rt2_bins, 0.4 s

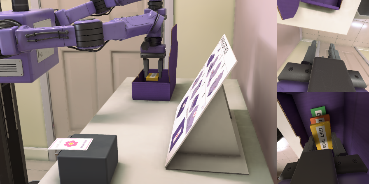R 555 27 856, -1 -1 -100, 99 -14 -1, 47. L 563 248 982, 0 0 -100, -99 13 0, 37. Base. Camera 591 -1302 1198, -7 95 -30, 100 7 -3

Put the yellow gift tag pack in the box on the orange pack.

0 128 130 108 128 128 129 133 128 128 128 128 128 128 156 128 128 128
